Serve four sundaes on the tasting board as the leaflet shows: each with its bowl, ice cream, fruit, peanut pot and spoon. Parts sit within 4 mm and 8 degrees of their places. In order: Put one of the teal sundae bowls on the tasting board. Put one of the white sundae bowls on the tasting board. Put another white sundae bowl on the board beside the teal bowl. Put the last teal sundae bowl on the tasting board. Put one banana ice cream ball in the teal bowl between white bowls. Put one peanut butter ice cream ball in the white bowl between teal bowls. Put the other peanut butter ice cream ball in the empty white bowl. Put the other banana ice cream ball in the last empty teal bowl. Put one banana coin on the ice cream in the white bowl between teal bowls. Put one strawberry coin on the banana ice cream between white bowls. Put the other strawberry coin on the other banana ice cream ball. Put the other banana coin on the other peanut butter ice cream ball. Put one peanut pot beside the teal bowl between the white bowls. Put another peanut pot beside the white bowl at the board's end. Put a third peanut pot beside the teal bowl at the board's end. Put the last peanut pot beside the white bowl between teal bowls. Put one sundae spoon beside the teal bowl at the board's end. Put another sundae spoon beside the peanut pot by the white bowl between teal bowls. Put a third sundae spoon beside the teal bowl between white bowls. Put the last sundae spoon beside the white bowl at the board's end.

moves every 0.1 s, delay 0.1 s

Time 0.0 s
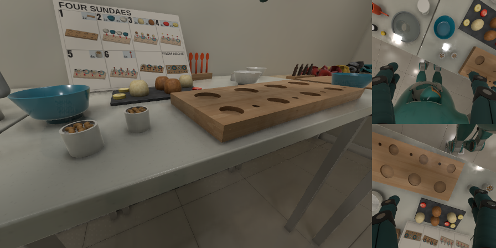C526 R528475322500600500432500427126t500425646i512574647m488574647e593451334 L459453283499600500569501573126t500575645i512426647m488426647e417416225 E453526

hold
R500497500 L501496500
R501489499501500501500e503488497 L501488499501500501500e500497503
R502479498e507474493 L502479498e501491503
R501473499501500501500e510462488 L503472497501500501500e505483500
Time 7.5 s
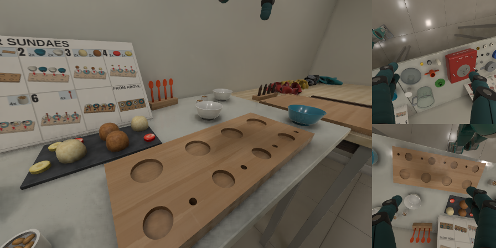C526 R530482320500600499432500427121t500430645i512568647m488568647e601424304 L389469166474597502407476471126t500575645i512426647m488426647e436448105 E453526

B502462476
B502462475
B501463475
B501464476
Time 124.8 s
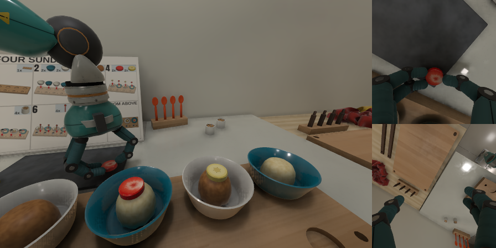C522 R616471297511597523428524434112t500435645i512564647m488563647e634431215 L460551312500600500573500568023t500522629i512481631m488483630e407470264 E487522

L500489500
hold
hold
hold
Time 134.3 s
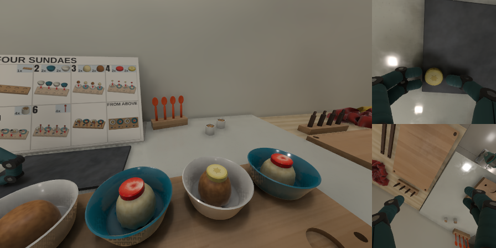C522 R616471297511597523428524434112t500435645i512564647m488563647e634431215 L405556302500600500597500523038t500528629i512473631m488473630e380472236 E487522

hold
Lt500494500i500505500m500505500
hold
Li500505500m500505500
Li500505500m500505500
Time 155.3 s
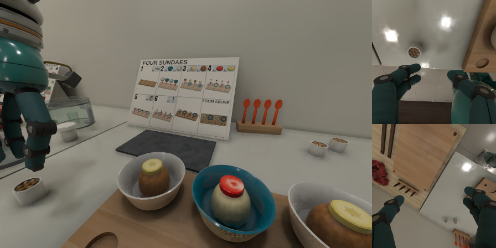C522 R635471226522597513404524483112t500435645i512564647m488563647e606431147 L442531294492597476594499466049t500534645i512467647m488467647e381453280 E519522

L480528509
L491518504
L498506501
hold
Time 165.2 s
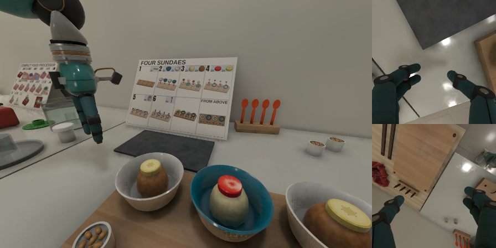C522 R635471226522597513404524483112t500435645i512564647m488563647e606431147 L449536325500600500565500424049t500534646i512467647m488468646e387457288 E519522

B498504464
B498505456
B498505448
B498505441
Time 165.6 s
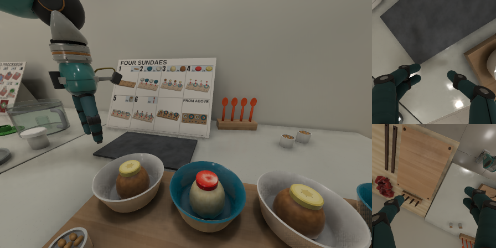C522 R635471226522597513404524483112t500435645i512564647m488563647e606431147 L449536325500600500565500424049t500534646i512467647m488468646e387457288 E519522

B498506436
B497507431
B497507427
B497507424
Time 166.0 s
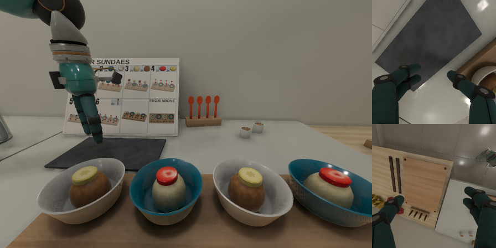C522 R635471226522597513404524483112t500435645i512564647m488563647e606431147 L449536325500600500565500424049t500534646i512467647m488468646e387457288 E519522

B497508421
B497508420
B497507421
B497507421
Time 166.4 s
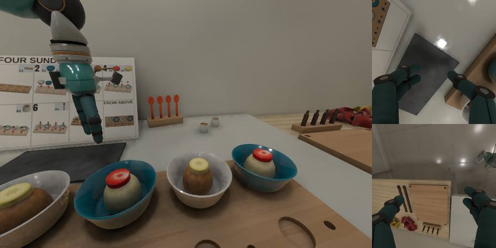C522 R635471226522597513404524483112t500435645i512564647m488563647e606431147 L449536325500600500565500424049t500534646i512467647m488468646e387457288 E519522

B497507423
B497507427
B497507432
B497506438
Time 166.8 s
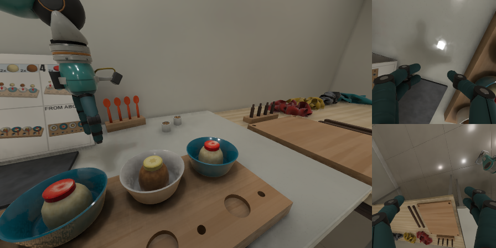C522 R635471226522597513404524483112t500435645i512564647m488563647e606431147 L449536325500600500565500424049t500534646i512467647m488468646e387457288 E519522

B497505444
B498505451
B498504458
B499503466
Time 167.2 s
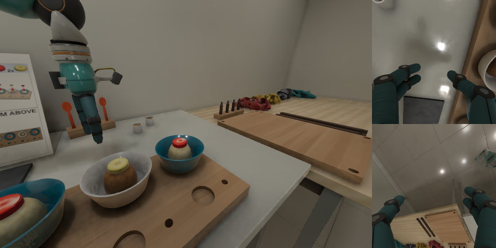C522 R635471226522597513404524483112t500435645i512564647m488563647e607431149 L449536325500600500565500424049t500534646i512467647m488468646e386457286 E519522

B499502475
B499502484
B500501493
hold
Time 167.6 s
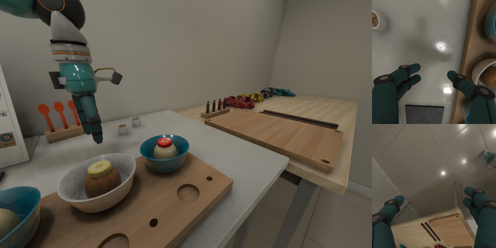C522 R635471226522597513404524483112t500435645i512564647m488563647e606431148 L449536325500600500565500424049t500534646i512467647m488468646e387457288 E519522

hold
hold
hold
hold
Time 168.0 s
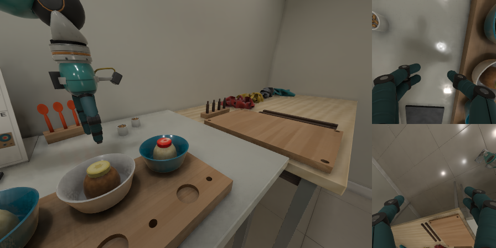C522 R635471226522597513404524483112t500435645i512564647m488563647e606431147 L449536325500600500565500424049t500534646i512467647m488468646e387457288 E519522

hold
hold
L498501520
L495502541
L494504550
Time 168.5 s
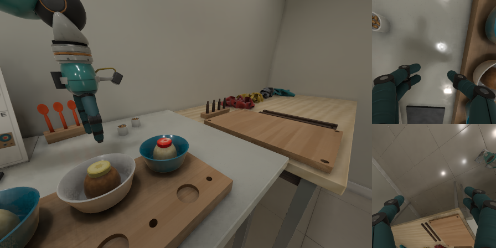C522 R635471226522597513404524483112t500435645i512564647m488563647e606431148 L448536331500600500565500424049t500534646i512467647m488468646e390459291 E519522

L494504552
L494504553501500500500
L494505551
L495509543
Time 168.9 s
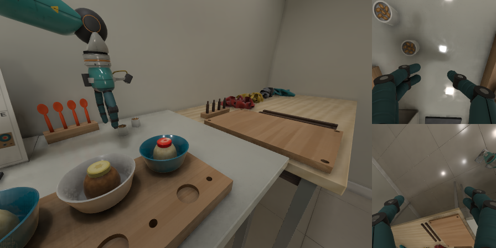C522 R635471226522597513404524483112t500435645i512564647m488563647e606431147 L446538351500600499565499424049t500534646i512467647m488468646e397463297 E519522

L496513532
L498509516
L499503505
hold
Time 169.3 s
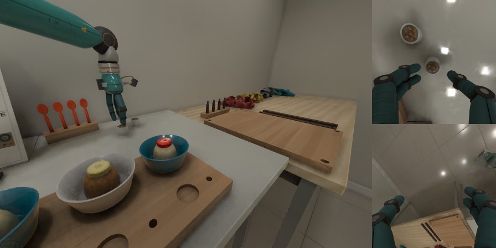C522 R635471226522597513404524483112t500435645i512564647m488563647e606431147 L444542364500600499565499424049t500534646i512467647m488468646e406468302 E519522

hold
hold
hold
hold
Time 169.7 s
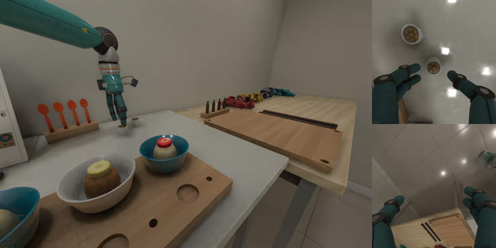C522 R635471226522597513404524483112t500435645i512564647m488563647e606431147 L444542365500600500565500424049t500534646i512467647m488468646e406468302 E519522

L500500500
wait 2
L501509501
L502517501
L501517500e504504502
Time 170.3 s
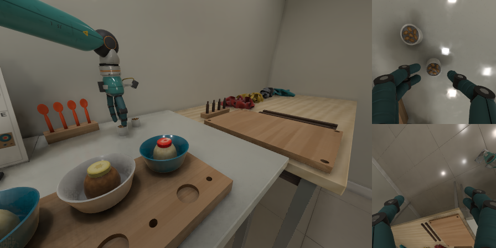C522 R635471226522597513404524483112t500435645i512564647m488563647e606431147 L444545365500600500565500424049t500534646i512467647m488468646e406469303 E519522

L500513499
L500509500
L499509500
L500505501
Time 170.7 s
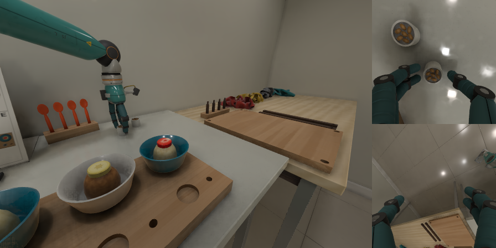C522 R635471226522597513404524483112t500435645i512564647m488563647e606431148 L444551365500600500565500424049t500534646i512467647m488468646e407472303 E519522

hold
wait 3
Lt500496500i500504500m500504500
Lt500495500i500505500m500505500
Lt500495500i500505500
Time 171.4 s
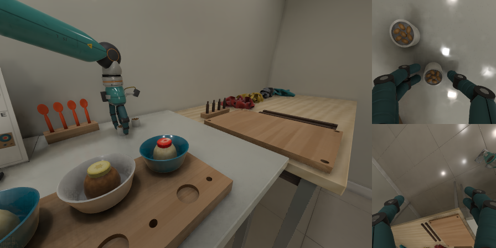C522 R635471226522597513404524483112t500435645i512564647m488563647e606431147 L444551365500600500565500424046t500532646i512469647m488469647e408472303 E519522

Lt500495500i500505500m500505500
Lt500495500i500505500m500505500
Lt500495500i500505500m500505500
Lt500495500i500505500m500505500
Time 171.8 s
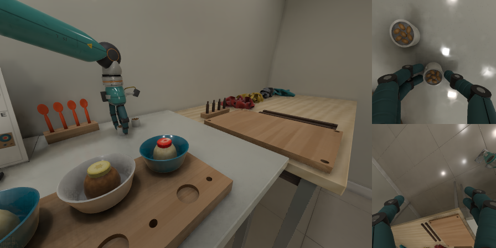C522 R635471226522597513404524483112t500435645i512564647m488563647e606431147 L444551365500600500565500424035t500527646i512474647m488474646e408472303 E519522

Lt500495500i500505500m500505500
Lt500500499i500506500m500499500
Lt500497499i500502499m500502499
L500498500t500494498i500504499m500504499
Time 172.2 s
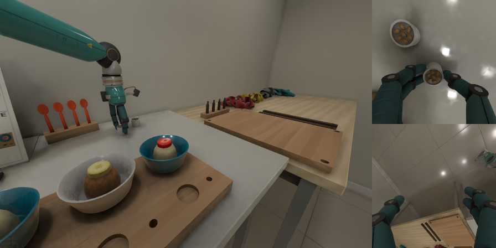C522 R635471226522597513404524483112t500435645i512564647m488563647e606431147 L444551365500600500565500424030t500525646i512478647m488476647e408472303 E519522

L500492499t500490497i500505498m500506498
L500485500t500492498i500504498m500505499
L500479500t500493498i500505498
L501477499
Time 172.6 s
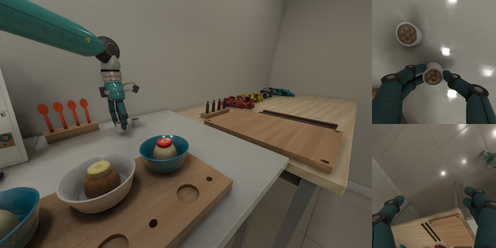C522 R635471226522597513404524483112t500435645i512564647m488563647e606431147 L444545365500600500565500424028t500523645i512478646m488477647e407469303 E519522

L501484500
hold
L499500500
hold
hold
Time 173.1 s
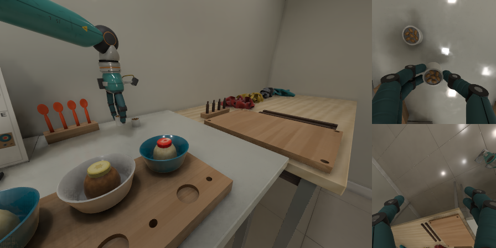C522 R635471226522597513404524483112t500435645i512564647m488563647e606431147 L444541365500600500565500424028t500523645i512478646m488477647e406467302 E519522

hold
L506481493500494501500
L513463486500489501500
L518456480500487500500m500506498
L521461474499486500500t500493498i500506498
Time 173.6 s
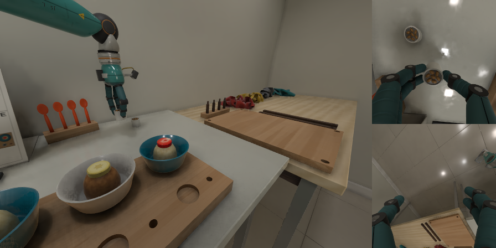C522 R635471226522597513404524483112t500435645i512564647m488563647e606431147 L447533362500600501571501430028t500523645i512478646m488477647e405463301 E519522

L527469468499484500500
L532480463499484500500t500492498m500507499
L534490460499484500500t500491497i500507498
L535496459500484500500m500507498e505490500
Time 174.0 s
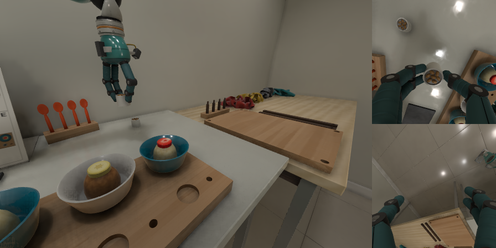C522 R635471226522597513404524483112t500435645i512564647m488563647e606431147 L459519348500600500585501448028t500523645i512478646m488477646e403455299 E519522

L535499458499485500500e509490502
L535499459499486500500
L535500459499486500500
L535501459499485499500
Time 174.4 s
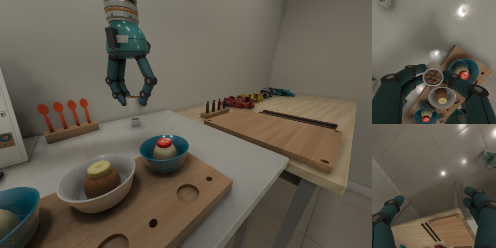C522 R635471226522597513404524483112t500435645i512564647m488563647e606431148 L474518330499600501595501469028t500523645i512478646m488477646e407451300 E519522

L536502458499485499500
L535504458500484500500
L534510461500484500500e531497509
L532518464499485500500e533501509
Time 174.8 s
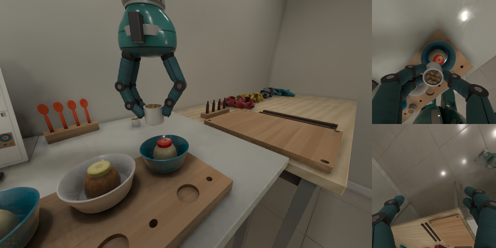C522 R635471226522597513404524483112t500435645i512564647m488563647e606431147 L490519312500600501600501491028t500523645i512478646m488477646e417450303 E519522

L526530468499485500500e532509510
L521539474499486500500
L513541483499490500500
L508535491500494499500
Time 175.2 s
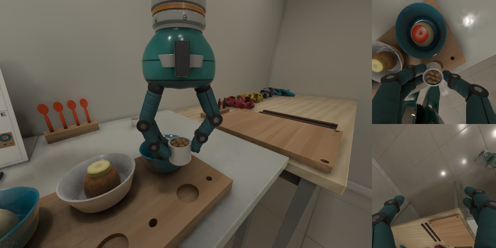C522 R635471226522597513404524483112t500435645i512564647m488563647e606431148 L503534297499600500599501515028t500523645i512478646m488477646e433456308 E519522

L503521496500497499500
L500507499
hold
L500500500
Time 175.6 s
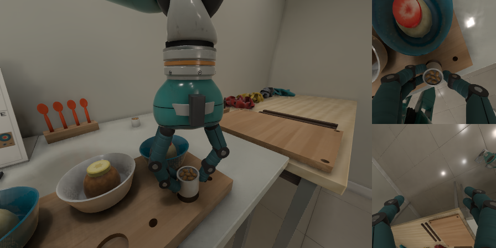C522 R635471226522597513404524483112t500435645i512564647m488563647e606431147 L504542295500600500598500519028t500523645i512478646m488477646e435459309 E519522

hold
L500503501
L500506502
L500507501
L500506500
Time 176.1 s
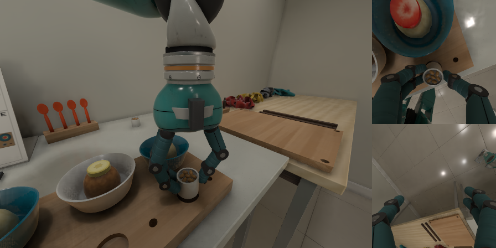C522 R635471226522597513404524483112t500435645i512564647m488563647e606431148 L504543296500600500598500519028t500523645i512478646m488477646e435461309 E519522

L500506500
L500506501
hold
hold
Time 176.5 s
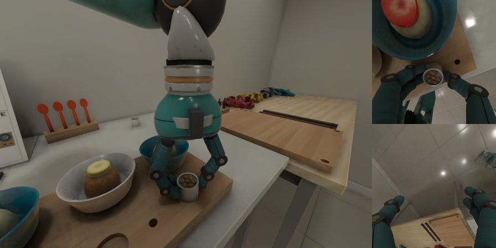C522 R635471226522597513404524483112t500435645i512564647m488563647e606431148 L504546296500600500598500519028t500523645i512478646m488477646e435462310 E519522

hold
Lt500496499i500503499m500504499
Lt500499500i500501500m500501500
Lt500502500i500498500m500498500
Lt500503500i500497500m500497500
Lt500504500i500496500m500496500
Lt500505500i500495500m500495500
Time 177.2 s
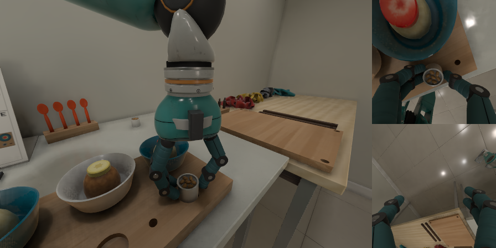C522 R635471226522597513404524483112t500435645i512564647m488563647e606431147 L504546296500600500598500519034t500526645i512475646m488474646e435462309 E519522

Lm500497500
hold
hold
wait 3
L500495499t500504500i500496500m500496500
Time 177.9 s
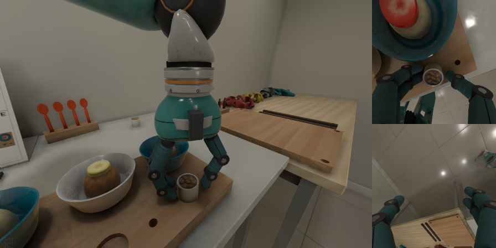C522 R635471226522597513404524483112t500435645i512564647m488563647e606431147 L504546296500600500598500519041t500530645i512471646m488471647e435462309 E519522

L500489499
L500484500i500496500m500496500
L500479502
L497471506501500501500
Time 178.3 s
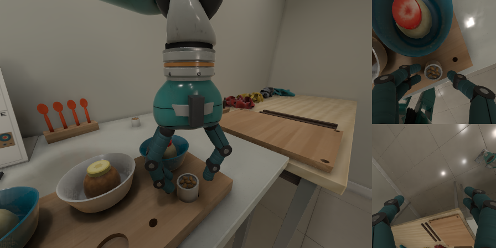C522 R635471226522597513404524483112t500435645i512564647m488563647e606431147 L504539296500600500598500519049t500534645i512468646m488468647e434458309 E519522

L492466513502500501500e488477493
L484475525503500500500
L477487537504500500500
L473497542504500501500
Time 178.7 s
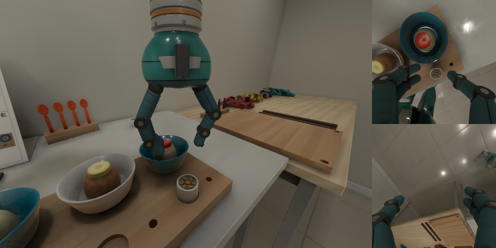C522 R635471226522597513404524483112t500435645i512564647m488563647e606431148 L497529306499600505598500519049t500534645i512467646m488467647e425452306 E519522

L473499544504500501500
L474500544503500501500
L474500543503500501500
L473500543504500501500
